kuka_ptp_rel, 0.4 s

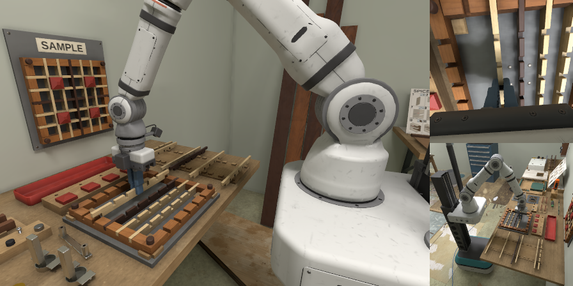R joints -4 39 113 0 28 102, 547 34 44, 0 0 -100, -99 14 0, 7. Torso joints 530. Base. Camera 163 481 361, 31 -90 -31, -94 -33 1

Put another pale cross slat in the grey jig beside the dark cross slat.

PTP_REL {A1 0.12, A2 0.62, A3 -0.20, A4 0.00, A5 -0.41, A6 -0.12}
GRIP(0.2)
